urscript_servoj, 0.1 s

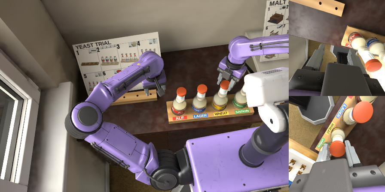R joints 145 23 42 115 -17 -67 -61, 403 -76 240, -11 13 -98, 76 65 0, 40. L joints 143 47 38 118 -39 -82 74, 441 219 230, 0 0 -100, 0 -100 0, 60. Torso joints 746. Base. Camera -94 246 1193, 47 2 -88, -16 -98 -11
servoj([2.5265, 0.3983, 0.7265, 2.0021, -0.2901, -1.1625, -1.0678]) # right
rq_move(146) # right
servoj([2.5017, 0.8188, 0.6651, 2.0583, -0.6804, -1.4316, 1.2828]) # left
rq_move(92) # left
set_torso([0.746])
set_base([0.000, 0.000, 0.0000])

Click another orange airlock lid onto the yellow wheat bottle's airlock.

servoj([2.5106, 0.3914, 0.7181, 2.0079, -0.3137, -1.1310, -1.0733]) # right
rq_move(172) # right
set_base([0.000, 0.000, 0.0003])
